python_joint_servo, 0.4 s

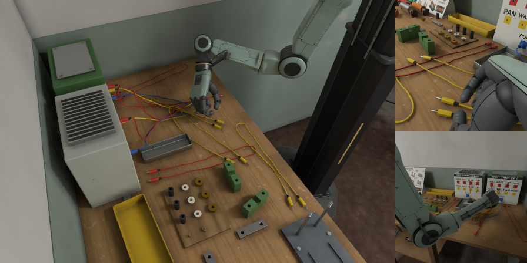R joints 22 7 93 47 -107 -48, 463 19 41, -37 33 -87, 66 75 0, 6, tips 22 38 129, 24 74 131, 8 53 90, -13 48 80. Torso joints 730. Base. Camera 647 813 827, -10 -66 -74, -99 15 -1
arm.servo_j([0.379, 0.127, 1.628, 0.825, -1.872, -0.841])
arm.gripper.move(0.006)
arm.move_thumb(0.022, 0.038, 0.129)
arm.move_index(0.024, 0.074, 0.131)
arm.move_middle(0.008, 0.053, 0.090)
arm.move_ring(-0.013, 0.048, 0.080)
torso.move(0.730)
base.move(0.000, 0.000, 0.000)

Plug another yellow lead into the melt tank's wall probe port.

arm.servo_j([0.339, 0.057, 1.635, 0.778, -1.802, -0.953])
arm.move_index(0.023, 0.074, 0.131)
arm.move_middle(0.007, 0.053, 0.089)
